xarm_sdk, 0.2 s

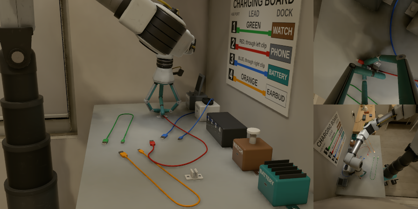R 485 32 -10, -1 14 -99, -32 -94 -13, 31, tips 0 53 154, 6 -2 168, -6 -1 168. Base. Camera -10 -1019 362, 40 88 -27, 91 -42 0
arm.set_servo_cartesian([485.0, 31.7, -9.6, -172.3, 3.1, -18.1])
arm.set_gripper_position(150)
arm.move_thumb(0.0, 53.3, 154.1)
arm.move_index(5.9, -1.8, 167.9)
arm.move_middle(-5.7, -1.5, 167.8)
base.move(0.0, 0.0, 0.0)

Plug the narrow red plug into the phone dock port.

arm.set_servo_cartesian([491.7, 50.7, -14.4, -169.2, 2.9, -18.0])
arm.set_gripper_position(171)
arm.move_thumb(0.0, 52.9, 154.9)
arm.move_index(-8.9, -3.0, 160.7)
arm.move_middle(9.4, -3.8, 159.6)
base.move(0.0, 0.1, 0.0)
